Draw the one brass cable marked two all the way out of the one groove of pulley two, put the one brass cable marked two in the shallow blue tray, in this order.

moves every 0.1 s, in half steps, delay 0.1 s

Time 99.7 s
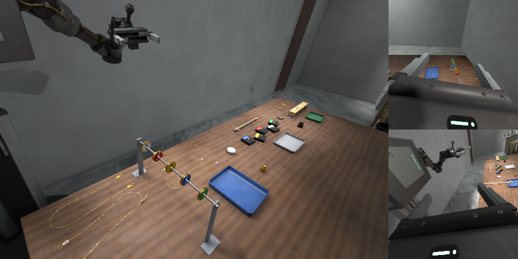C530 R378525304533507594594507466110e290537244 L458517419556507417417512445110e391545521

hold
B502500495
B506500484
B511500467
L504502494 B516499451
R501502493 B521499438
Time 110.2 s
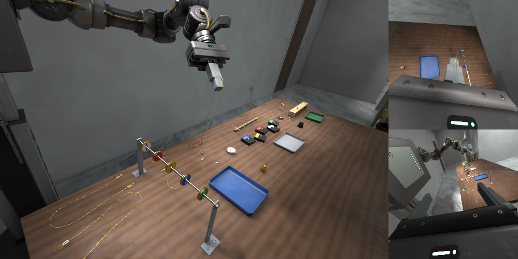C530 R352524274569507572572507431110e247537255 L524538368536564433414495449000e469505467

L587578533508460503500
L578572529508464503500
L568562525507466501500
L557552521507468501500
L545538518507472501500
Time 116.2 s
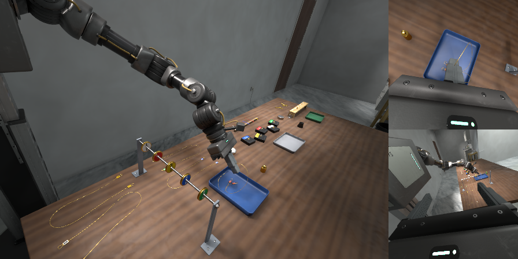C530 R352525274569507572572507431110e247537255 L549609368556576467446503416000e469545437

L534540483501496502500
L536536483
L531528482503498501500
L523520487
L512512492
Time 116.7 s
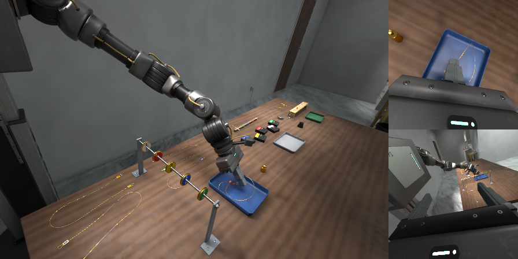C530 R352525274569507572572507431110e247537255 L557618364555578469447504415000e471547423

L505504497
hold
hold
hold
hold
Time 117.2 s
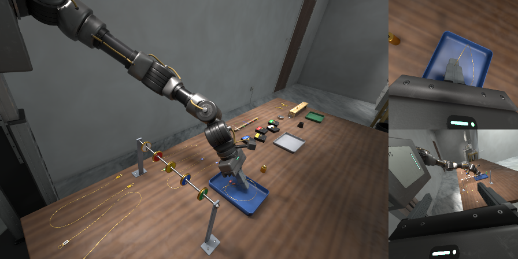C530 R352525274569507572572507431110e247537255 L558619363555577469447504415000e471547422

hold
hold
hold
hold
hold
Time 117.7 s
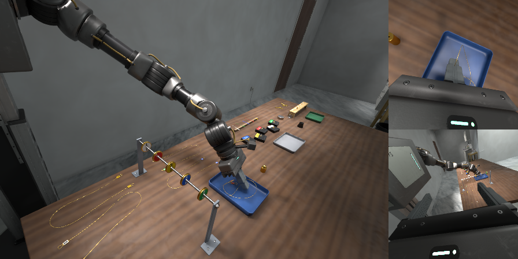C530 R352525274569507572572507431110e247537255 L558619363555577469447504415000e471547422

hold
L497470512497498499500
L496442524497496499500
L495420531
L493422530498498501500
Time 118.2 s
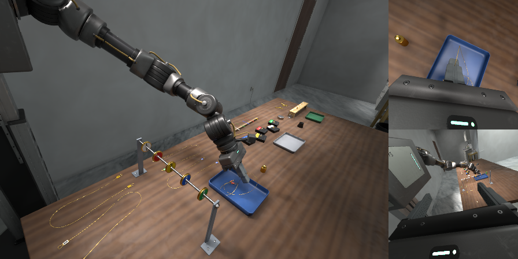C530 R352525274569507572572507431110e247537255 L557610367556577470449503414000e472544430

L494422529498498501500
L493426530498498501500e504470545
L491426531e502470546
L486426536498498501500
L483428537496498502500
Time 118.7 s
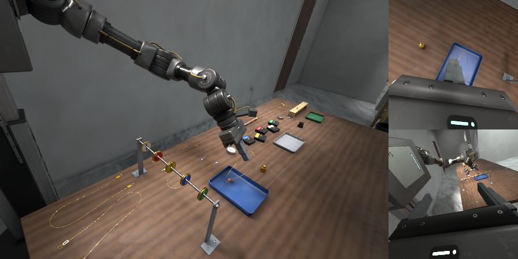C530 R352525274569507572572507431110e248537255 L555592375557577469450502413000e473536442

L480430536
L477432536496500502500
R500500500 L475436530496498502500
L472454516496498502500
L470478499495500503500
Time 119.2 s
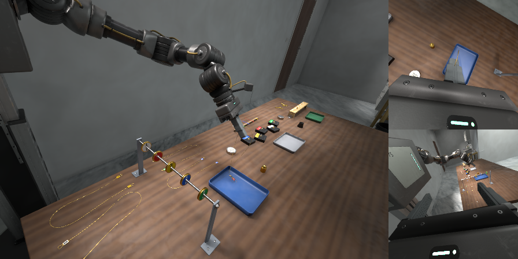C530 R352524274569507572572507431110e248537255 L549576382557576468452499412000e472526454

L471516481
L474544470495500503500
L473566467
L477570471496500502500
L479574475496502502500
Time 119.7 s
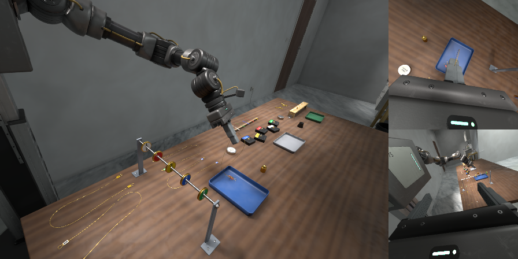C530 R352525274569507572572507431110e248537255 L543586376555576465452495413000e470532453

L484574477
L495574476496502502500e483552475
L508574476496502500500
L522572476496504500500
L531570481496504502500
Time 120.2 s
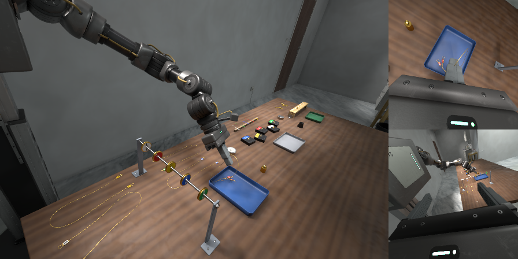C530 R352524274569507572572507431110e247537255 L543604370553575462450492414000e467544446

L538564486496506502500
L543558492495506503500
L541544498496506500500
L534530501496504500500
L521516501
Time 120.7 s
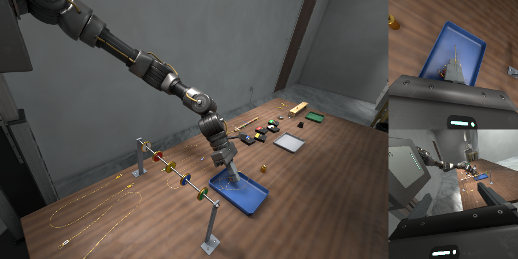C530 R352525274569507572572507431110e247537255 L552618368550575456446488417000e468548434

hold
hold
hold
hold
hold
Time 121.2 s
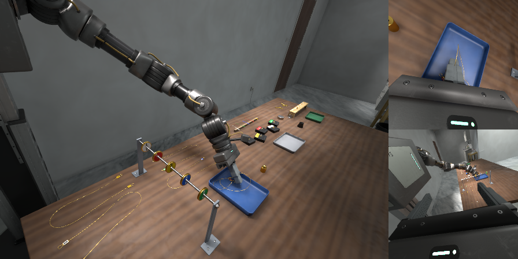C530 R352524274569507572572507431110e247537255 L553618368550575456446487417000e469548433

hold
hold
L496500502500510500500
L493498503501518497500
L493496503501522497500
L490496503501518497539
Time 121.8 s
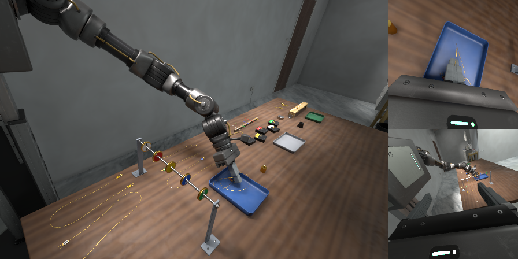C530 R352525274569507572572507431110e247537255 L552618369547574453439488421000e469547433

L494496501499512498500
L496500500
hold
hold
hold
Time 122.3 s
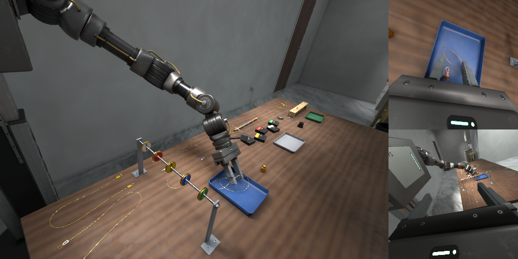C530 R352524274569507572572507431110e247537255 L551618369544574449434489426039e470546434

L499498503
L495484509
L490466516
L487450524
L484446528500500500503
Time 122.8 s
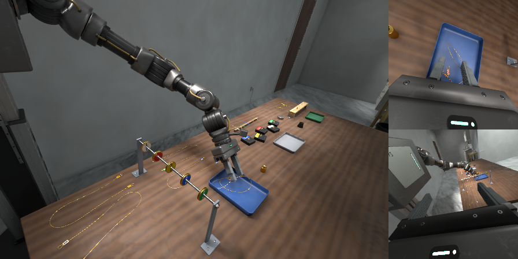C530 R352525274569507572572507431110e247537255 L550614371545574449434489426039e470545438

L484440530499502498500
L477440531501504497510
L472430538501508493500e488452575
L464422544504510489507e485438583
L461418548503512488500
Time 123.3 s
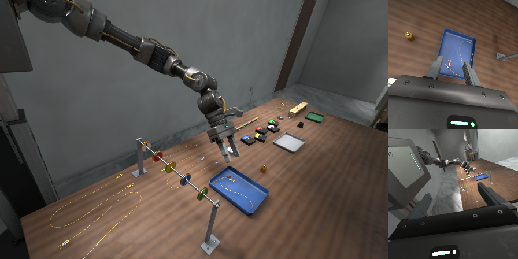C530 R352525274569507572572507431110e248537255 L544596380546572448431493428056e467532458

L460422546503512488504
L468436535502510490500
L476452523503508492500
L487474511501506497500
L495490503
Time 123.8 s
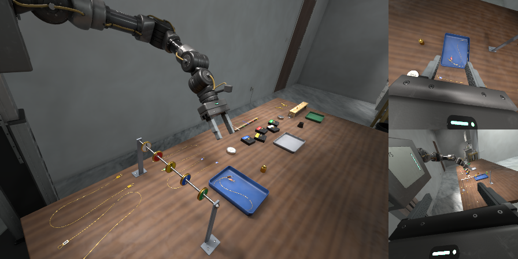C530 R351524274569507572572507431110e248537255 L537582388548570447425500434060e466510470

hold
hold
hold
hold
hold
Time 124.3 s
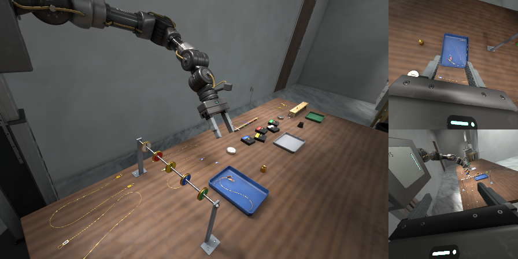C530 R352524274569507572572507431110e247537255 L537582388547570446425500434060e466509470

hold
hold
hold
hold
hold
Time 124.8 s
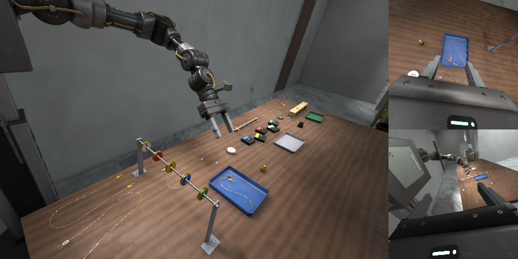C530 R352524274569507572572507431110e248537255 L537582388547570446425500434060e466510470

done
